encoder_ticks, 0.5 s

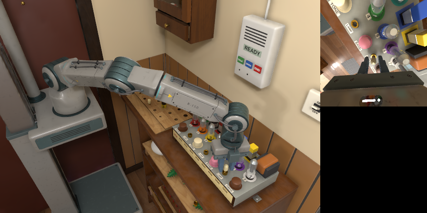R joints 67 70 31 46 -31 71 -112, 456 -578 98, 0 0 -100, 93 -36 0, 28. Torso joints 581. Base. Camera 39 -954 776, 34 71 -61, 88 -46 -5
2805,2839,2399,2568,1700,2854,769,28,581,0,0,2048

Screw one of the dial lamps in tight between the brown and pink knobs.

2804,2841,2398,2563,1700,2857,766,13,581,0,0,2048
